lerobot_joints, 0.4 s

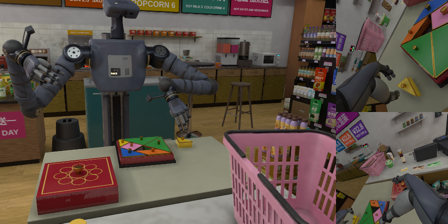R joints 28 36 24 118 80 -97 56, 480 -282 343, 7 86 -50, 99 -13 -9, 96, tips 15 -12 123, 23 106 124, 6 106 125, -10 40 66, -21 39 59. L joints 43 52 -64 134 17 -97 53, 448 227 91, 7 36 -93, -99 12 -3, 36, tips 15 -21 125, 24 -73 126, 6 -72 125, -10 -40 66, -21 -39 59. Torso joints 648. Base. Camera 1569 -222 482, -92 31 -25, 32 95 2
{"right_j1.pos": 27.9, "right_j2.pos": 35.7, "right_j3.pos": 23.6, "right_j4.pos": 117.5, "right_j5.pos": 79.7, "right_j6.pos": -97.3, "right_j7.pos": 56.5, "right_grip.pos": 100, "right_thumb_x.pos": 15.1, "right_thumb_y.pos": -12.3, "right_thumb_z.pos": 123.0, "right_index_x.pos": 23.2, "right_index_y.pos": 105.5, "right_index_z.pos": 124.3, "right_middle_x.pos": 6.1, "right_middle_y.pos": 106.3, "right_middle_z.pos": 125.3, "right_ring_x.pos": -10.0, "right_ring_y.pos": 40.1, "right_ring_z.pos": 66.3, "right_little_x.pos": -21.0, "right_little_y.pos": 39.2, "right_little_z.pos": 59.2, "left_j1.pos": 43.2, "left_j2.pos": 51.7, "left_j3.pos": -64.5, "left_j4.pos": 133.6, "left_j5.pos": 17.0, "left_j6.pos": -97.2, "left_j7.pos": 53.1, "left_grip.pos": 38, "left_thumb_x.pos": 14.8, "left_thumb_y.pos": -20.9, "left_thumb_z.pos": 124.6, "left_index_x.pos": 23.5, "left_index_y.pos": -72.6, "left_index_z.pos": 125.6, "left_middle_x.pos": 5.9, "left_middle_y.pos": -72.1, "left_middle_z.pos": 124.9, "left_ring_x.pos": -10.0, "left_ring_y.pos": -40.4, "left_ring_z.pos": 66.1, "left_little_x.pos": -21.2, "left_little_y.pos": -38.9, "left_little_z.pos": 59.4, "t1.pos": 648.5, "forward.pos": 0.0, "left.pos": 0.0, "turn_left.pos": 0.0}

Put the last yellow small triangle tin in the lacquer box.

{"right_j1.pos": 27.9, "right_j2.pos": 35.8, "right_j3.pos": 23.6, "right_j4.pos": 117.5, "right_j5.pos": 79.7, "right_j6.pos": -97.3, "right_j7.pos": 56.5, "right_grip.pos": 100, "right_thumb_x.pos": 14.9, "right_thumb_y.pos": -12.0, "right_thumb_z.pos": 123.1, "right_index_x.pos": 23.1, "right_index_y.pos": 105.6, "right_index_z.pos": 124.2, "right_middle_x.pos": 6.0, "right_middle_y.pos": 106.3, "right_middle_z.pos": 125.3, "right_ring_x.pos": -10.2, "right_ring_y.pos": 39.4, "right_ring_z.pos": 66.7, "right_little_x.pos": -20.8, "right_little_y.pos": 39.2, "right_little_z.pos": 59.1, "left_j1.pos": 41.5, "left_j2.pos": 51.4, "left_j3.pos": -65.4, "left_j4.pos": 132.3, "left_j5.pos": 14.2, "left_j6.pos": -97.2, "left_j7.pos": 55.0, "left_grip.pos": 38, "left_thumb_x.pos": 14.9, "left_thumb_y.pos": -21.0, "left_thumb_z.pos": 124.7, "left_index_x.pos": 23.5, "left_index_y.pos": -72.7, "left_index_z.pos": 125.6, "left_middle_x.pos": 5.9, "left_middle_y.pos": -72.1, "left_middle_z.pos": 124.9, "left_ring_x.pos": -10.0, "left_ring_y.pos": -40.4, "left_ring_z.pos": 65.5, "left_little_x.pos": -20.9, "left_little_y.pos": -38.9, "left_little_z.pos": 59.4, "t1.pos": 648.5, "forward.pos": 0.0, "left.pos": 0.0, "turn_left.pos": 0.0}
